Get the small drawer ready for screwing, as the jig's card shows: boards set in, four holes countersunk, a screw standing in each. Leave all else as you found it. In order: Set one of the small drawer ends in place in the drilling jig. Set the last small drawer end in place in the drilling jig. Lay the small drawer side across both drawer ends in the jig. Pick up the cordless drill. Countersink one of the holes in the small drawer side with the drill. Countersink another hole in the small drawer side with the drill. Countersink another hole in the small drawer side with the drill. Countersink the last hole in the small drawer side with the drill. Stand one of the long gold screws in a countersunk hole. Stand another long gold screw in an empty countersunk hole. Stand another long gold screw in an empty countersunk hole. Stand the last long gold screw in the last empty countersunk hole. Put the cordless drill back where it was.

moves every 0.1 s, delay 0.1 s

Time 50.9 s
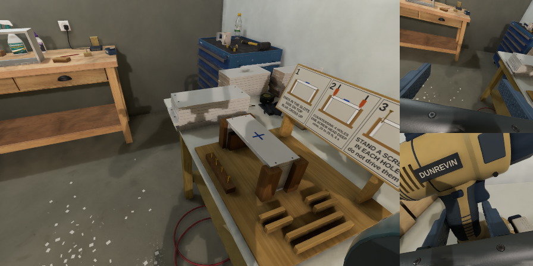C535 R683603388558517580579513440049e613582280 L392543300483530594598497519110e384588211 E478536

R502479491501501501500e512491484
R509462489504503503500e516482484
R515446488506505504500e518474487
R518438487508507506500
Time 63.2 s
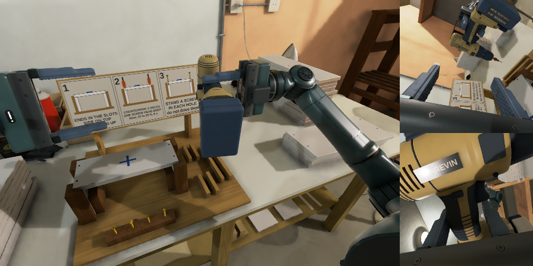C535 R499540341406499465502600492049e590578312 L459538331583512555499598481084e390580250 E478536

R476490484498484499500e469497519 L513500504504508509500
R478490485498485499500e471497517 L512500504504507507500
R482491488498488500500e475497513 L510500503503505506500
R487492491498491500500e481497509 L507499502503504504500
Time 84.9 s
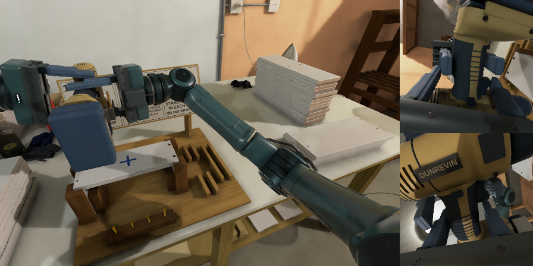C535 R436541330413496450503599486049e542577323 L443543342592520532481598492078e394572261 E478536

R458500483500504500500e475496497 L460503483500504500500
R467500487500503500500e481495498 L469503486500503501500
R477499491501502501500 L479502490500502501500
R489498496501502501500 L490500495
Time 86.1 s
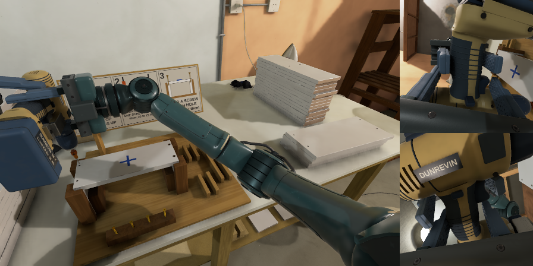C535 R421543323411497455503599488049e534576322 L428546335594520527480598495078e389571256 E478536

R501507499 L501509499500500500462
R501507499 L501510499
R501506499 L500509500
R500505499 L501505500
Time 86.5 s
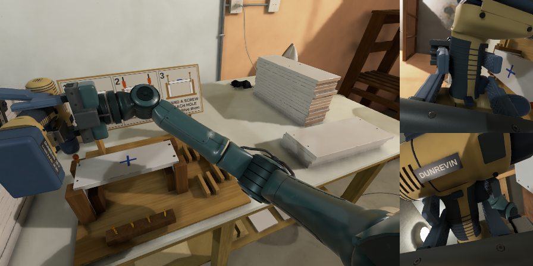C535 R421547323411497455502599488049e534579321 L428550335594521527480598494058e390573255 E478536

R500504499 L501503500
R501502500499500500500 L501504501499500499500
R500503501497500500500 L501506501498500498500
R500502501 L501505501
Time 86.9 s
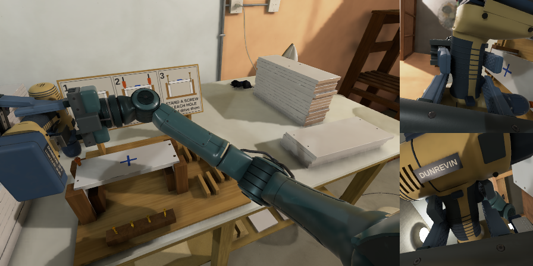C535 R421549323411497455503599487049e533580320 L427552336594522528479598493053e389574255 E478536

hold
hold
hold
hold
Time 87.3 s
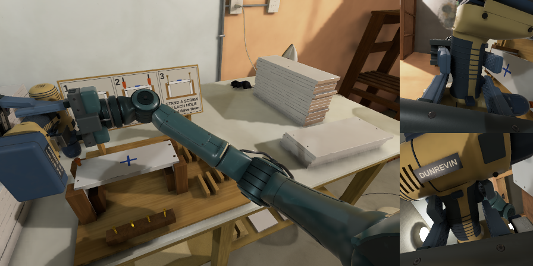C535 R421549323411497454503599488049e533580321 L427552336594522528479598493053e389574255 E478536

hold
R500502502
hold
hold
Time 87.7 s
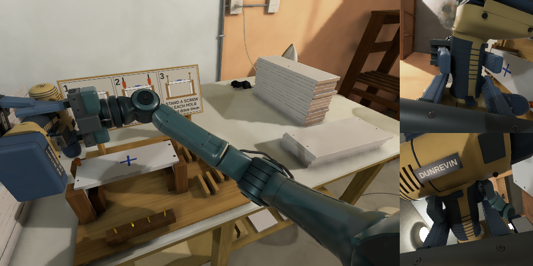C535 R421549323411497454503599488049e533580321 L427552336594522528479598493053e389574255 E478536

hold
hold
hold
hold
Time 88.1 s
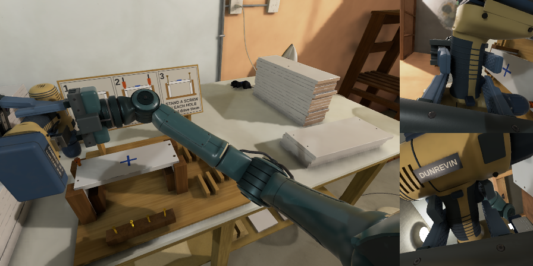C535 R421549323411497454503599488049e533580321 L427552336594522528479598493053e389574255 E478536

hold
hold
hold
hold
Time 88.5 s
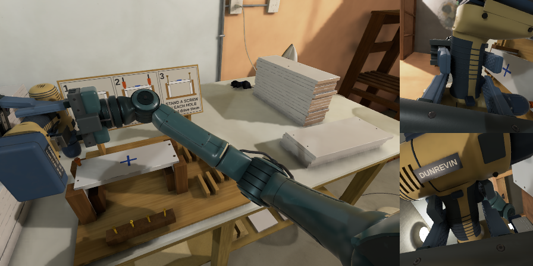C535 R421549323411497454503599488049e533580321 L427552336594522528479598493053e389574255 E478536

hold
hold
hold
hold
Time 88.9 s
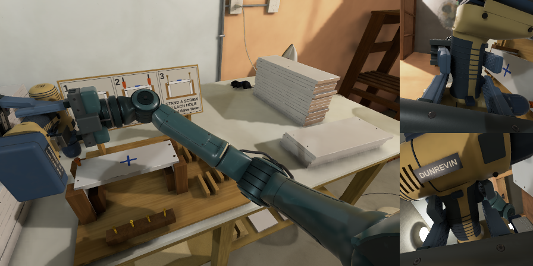C535 R421549323411497454503599488049e533580321 L427552336594522528479598493053e389574255 E478536

hold
hold
hold
hold
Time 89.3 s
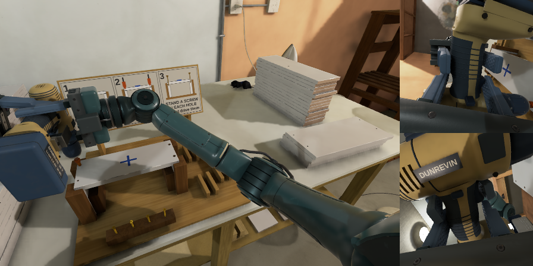C535 R421549323411497454503599488049e533580321 L427552336594522528479598493053e389574255 E478536

hold
hold
hold
hold
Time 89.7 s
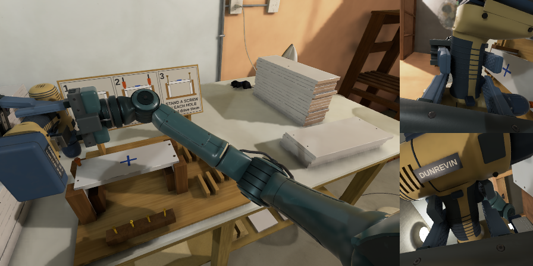C535 R421549323411497454503599488049e533580321 L427552336594522528479598493053e389574255 E478536

hold
hold
hold
hold
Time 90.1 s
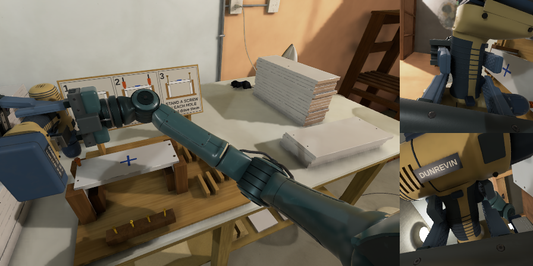C535 R421549323411497454503599488049e533580321 L427552336594522528479598493053e389574255 E478536

hold
hold
hold
hold
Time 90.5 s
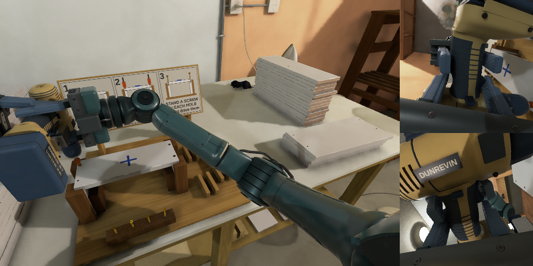C535 R421549323411497454503599488049e533580321 L427552336594522528479598493053e389574255 E478536

hold
hold
hold
hold
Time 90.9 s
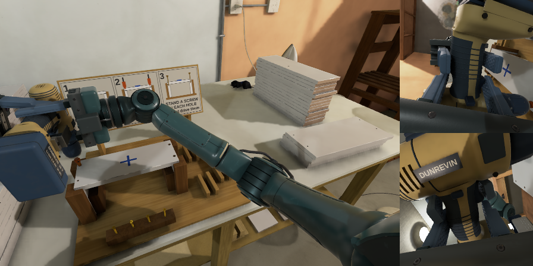C535 R421549323411497454503599488049e533580321 L427552336594522528479598493053e389574255 E478536

hold
hold
hold
hold
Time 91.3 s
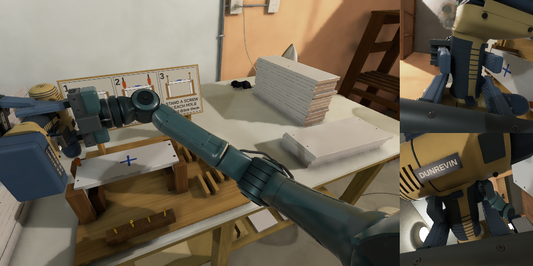C535 R421549323411497454503599488049e533580321 L427552336594522528479598493053e389574255 E478536

hold
hold
hold
hold
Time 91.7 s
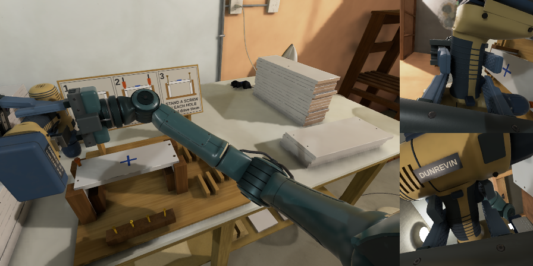C535 R421549323411497454503599488049e533580321 L427552336594522528479598493053e389574255 E478536

hold
hold
hold
hold
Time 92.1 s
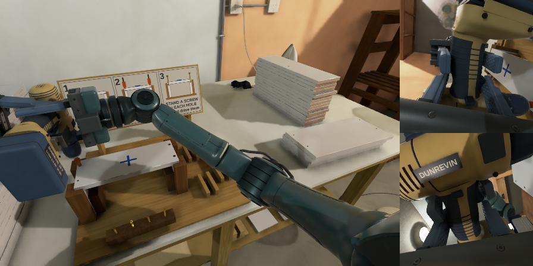C535 R421549323411497454503599488049e533580321 L427552336594522528479598493053e389574255 E478536

hold
hold
hold
hold
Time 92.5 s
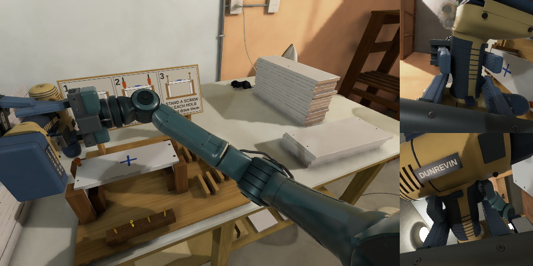C535 R421549323411497454503599488049e533580321 L427552336594522528479598493053e389574255 E478536

hold
hold
hold
hold
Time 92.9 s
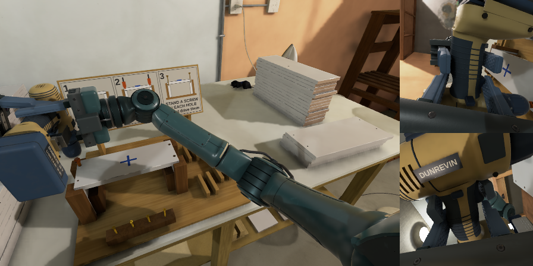C535 R421549323411497454503599488049e533580321 L427552336594522528479598493053e389574255 E478536

L501504501499501498525
R500498501499501500500 L501499501500501498500
R501493499501501500500 L501490499502500499500
R501487499 L501486498
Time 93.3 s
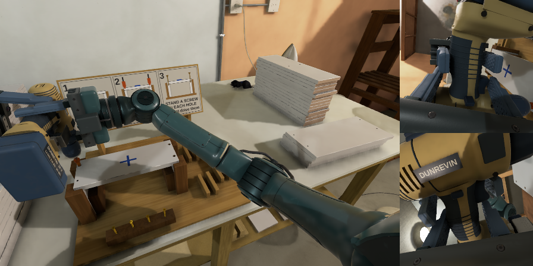C535 R421549323411497455503599488049e534580320 L428551336594521528480598494078e390574255 E478536

R501479499 L501484498
R503476496e501488507 L502482496
R504479491e505491506 L504485491
R508486481e511498503 L508491481
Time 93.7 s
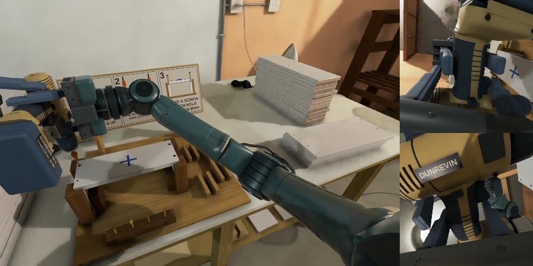C535 R422542321411497455503599488049e535576322 L429544334594521528480598494078e389571255 E478536

R511492471e515504501 L511497472
R511497471 L511500472
R509498479 L509501479
R505498490 L505501489
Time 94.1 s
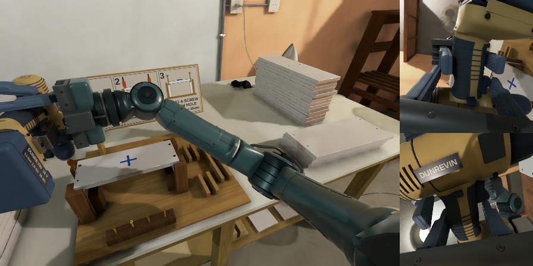C535 R426541311410497455503599488049e540578323 L433543323594521528480598494078e386576247 E478536

hold
R500497499
hold
hold
hold
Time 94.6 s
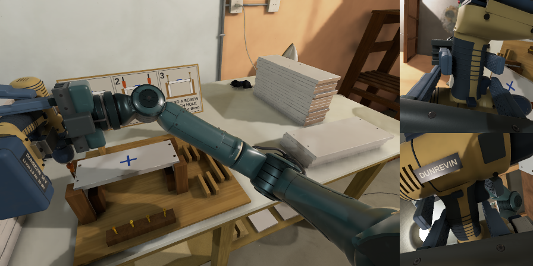C535 R426541310411497455503599488049e541578322 L433543322594520528480598494078e386576246 E478536

R501498499 L501501499
R502500499500499502500 L501502498500500501500
R502501499 L501504498
R501502499500500501500 L501505499
R500504499 L501507500
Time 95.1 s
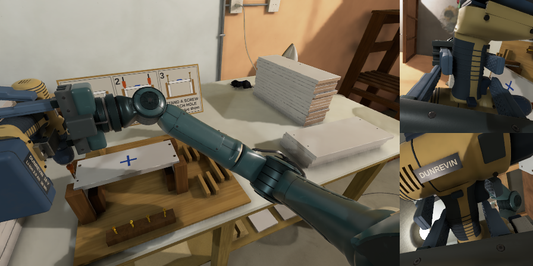C535 R427542310411496454502599487049e541580321 L433545322594521528480598494078e386577246 E478536

R500507499 L501508499500500500462
R501507499 L500509499
R501506499 L500508499
R501506499 L500506500
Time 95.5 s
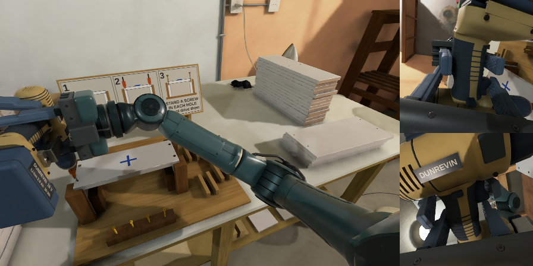C535 R427546310411495455501599488049e541583320 L433549322594521528479598494063e386579244 E478536

R500506499 L500503500
R500504500498500501500 L500504501500500499500
R500504500498500500500 L501505501499500499500
R500502500 L501503501
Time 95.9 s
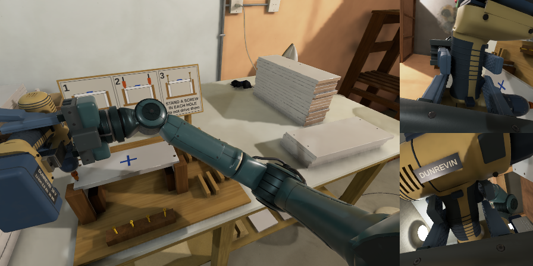C535 R426549310411496455502599488049e541584319 L433552322594522527479597493053e386579244 E478536

hold
R500501500498500500500
L500502501
hold
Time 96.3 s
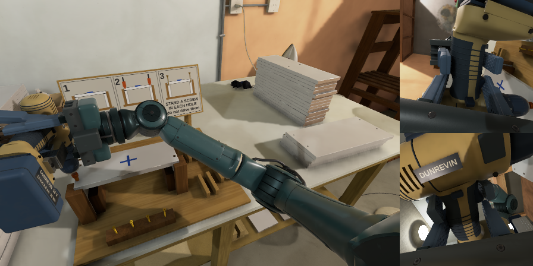C535 R426549310411496455502599488049e541584319 L433552323593523528479597493053e386579244 E478536

hold
hold
L500503501
R500502501 L500504501
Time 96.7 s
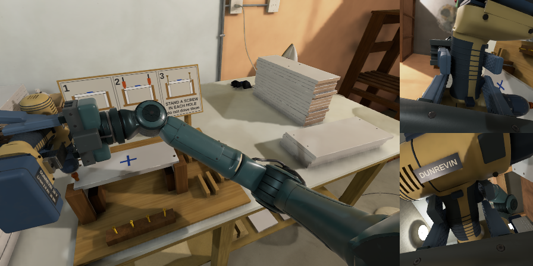C535 R426549310411496455502599488049e541584320 L433552323593523528479597493053e386580244 E478536

hold
R500502501
hold
hold
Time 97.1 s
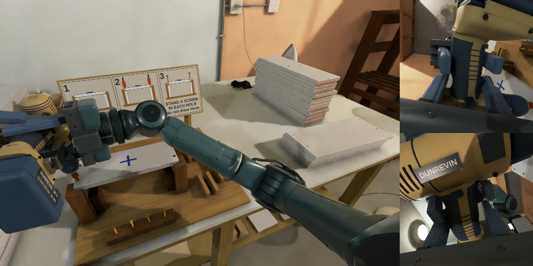C535 R426549310411496455502599488049e541584320 L433552322593523528479597493053e386580244 E478536

hold
hold
hold
hold
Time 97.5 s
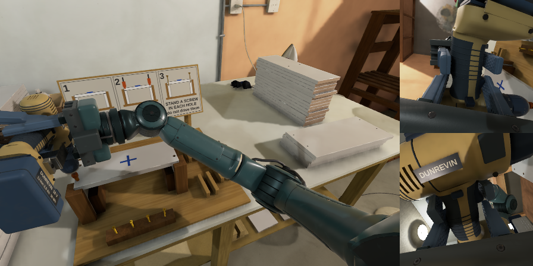C535 R426549310411496455502599488049e541584320 L433552322593523528478597493053e386580244 E478536

hold
hold
hold
hold
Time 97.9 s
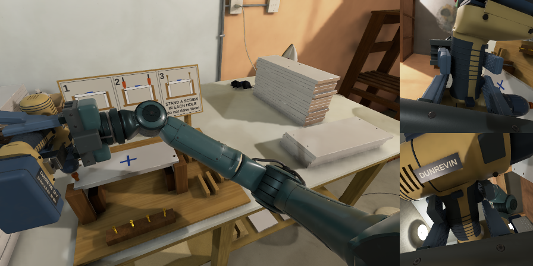C535 R426549310411496454502599488049e541584320 L433552322593523528478597493053e386580244 E478536

hold
hold
hold
hold
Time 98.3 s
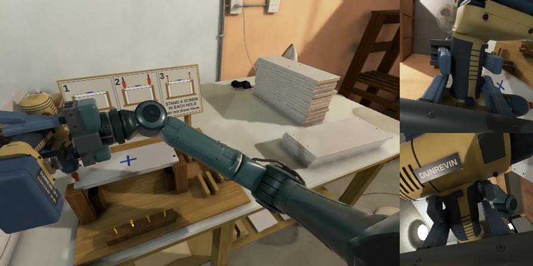C535 R426549310411496454502599488049e541584320 L433552322593523528478597493053e386580244 E478536

hold
hold
hold
hold
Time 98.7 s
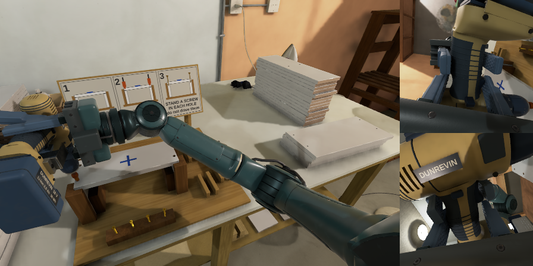C535 R426549310411496454502599488049e541584320 L433552322593523528478597493053e386580244 E478536

hold
hold
hold
hold
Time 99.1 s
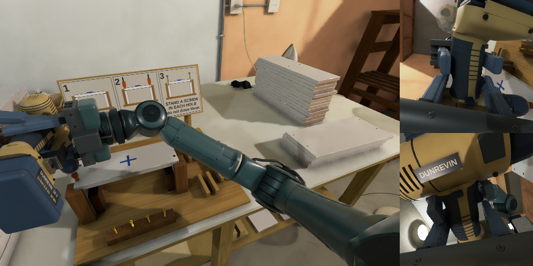C535 R426549310411496454502599488049e541584320 L433552322593523528479597493053e386580244 E478536

hold
hold
hold
hold
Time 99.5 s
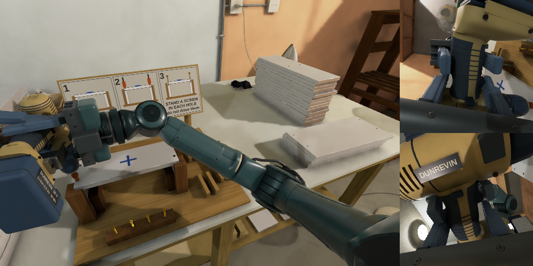C535 R426549310411496454502599488049e541584320 L433552322593523528479597493053e386580244 E478536

hold
hold
hold
hold
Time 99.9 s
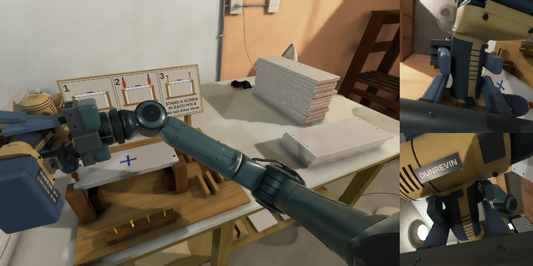C535 R426549310411496454502599488049e541584320 L433552322593523528479597493053e386580244 E478536

hold
hold
hold
hold
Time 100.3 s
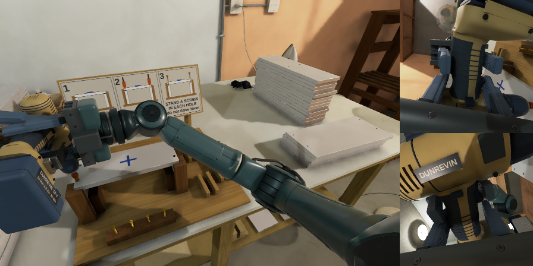C535 R426549310411496454502599488049e541584320 L433552322593523528479597493053e386580244 E478536

hold
hold
hold
hold
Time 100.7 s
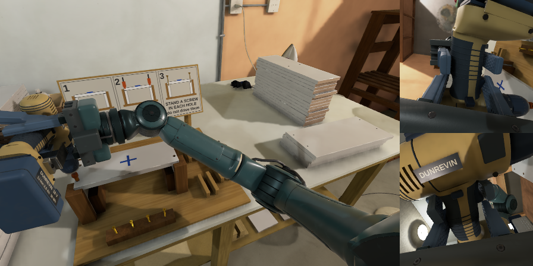C535 R426549310411496454502599488049e541584320 L433552322593523528479597493053e386580244 E478536

hold
hold
hold
hold
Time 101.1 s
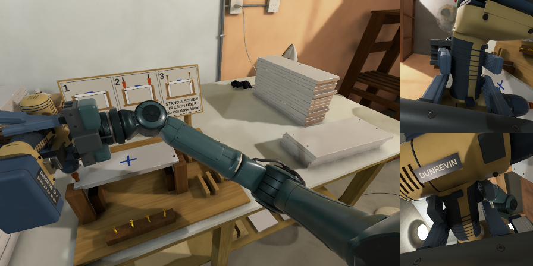C535 R426549310411496454502599488049e541584320 L433552322593523528479597493053e386580244 E478536

R500501501 L500503502499500498526
R500498500498500500500 L500499501500500499500
R500493500499500501500 L501494500501500499500
R501486499500500501500e501492505 L501486499
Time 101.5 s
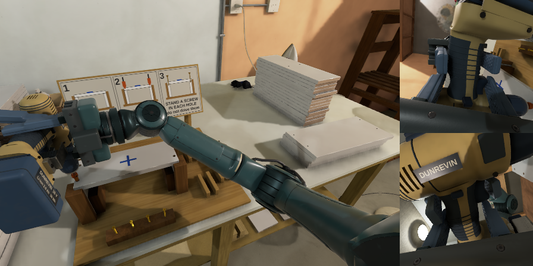C535 R426549310411496454502599488049e541584319 L433551322593522528479598493070e386579244 E478536

R501479499 L500483499
R501476499 L501482499
R500478499 L501485499
R500485500 L500490499
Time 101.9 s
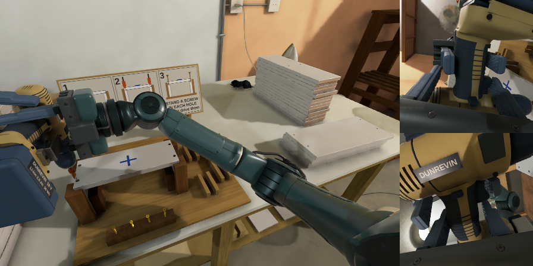C535 R426543310411496454502599488049e541579322 L433544322594522528479598494079e385576246 E478536

hold
hold
R501497499
hold
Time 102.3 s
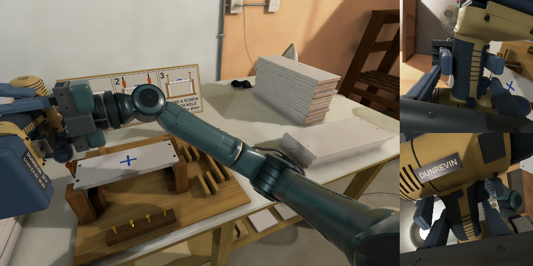C535 R426541310411496454502599488049e540579322 L433543322594521528479598494079e385576246 E478536

hold
L501500500
L502501500
hold
L501500499
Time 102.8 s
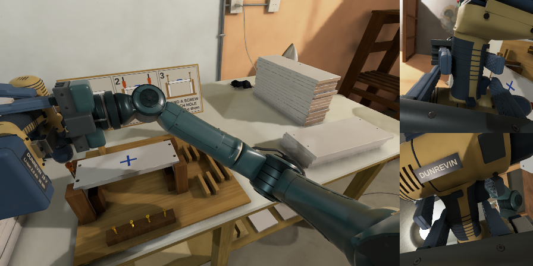C535 R427541310411496454502599488049e540579322 L434543322594521528479598494079e386576246 E478536

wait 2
L491497496500500500506
L481495493
L474494491
R501495499 L472494491
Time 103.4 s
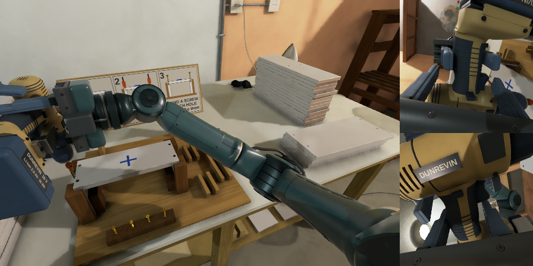C535 R427541310411496454502599488049e541579322 L428542320594521528480598494085e384574244 E478536

R505488501 L474495492498499500500
R512481504501501501500 L480498493494496499500
R527482511502502501500 L493504496490493498500
R540489517502503501500e536498504 L506510499487491498460
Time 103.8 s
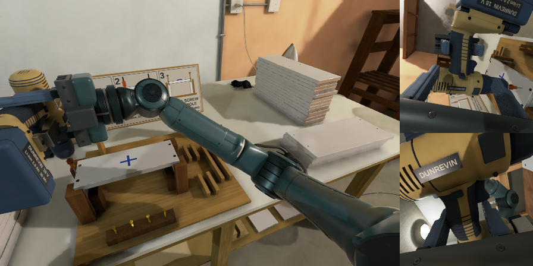C535 R430536311411496455502599488049e545577324 L418541317593522531481597487085e381572240 E478536

R548496521502504501500e545502500 L512512502485489498460
R551500521503505501500e547505495 L512512502485489498460
R551501520503506501500e547505492 L512512501485489498460
R551501520503506501500e547506488 L512512501485489498464
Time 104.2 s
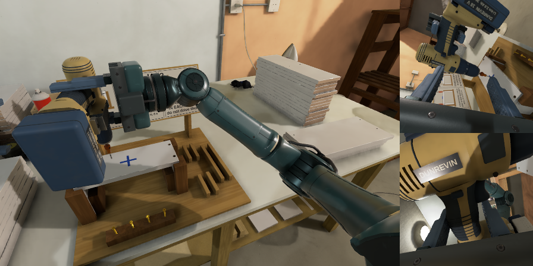C535 R451536320408497462501600492049e565578322 L422546318588527540488592463062e379574234 E478536

R551501520504507501500e546504485 L512513502485489498500
R551501520504508501500e545502482 L512513502485490497500
R551501520503509501500e545500479 L513513501485490497500
R551502520504510501500e543498477 L513513501485489498500
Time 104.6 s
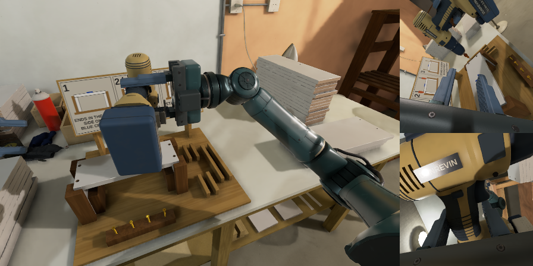C535 R473537330404498473499600496049e585579315 L427552319582534546499581441030e378573230 E478536

R552502519504510501500e543496474 L513514502485489498500
R552501519504511500500 L513514502485489498500
R552501519504512500500 L514513501486489498500
R552501519505512500500 L514514501486489497500
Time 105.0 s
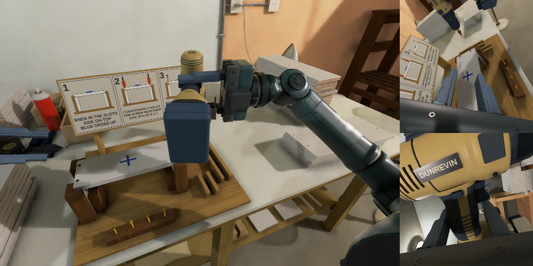C535 R496539338401499489499600501049e603576302 L433558320575543550513565425030e376571229 E478536

R552502519505513500500e530494466 L514515502485489497500
R552502519504513501500e524497466 L514515502485489497500
R552502518504513500500 L515514501485490498500
R553501519505514500500 L516515501485490498500
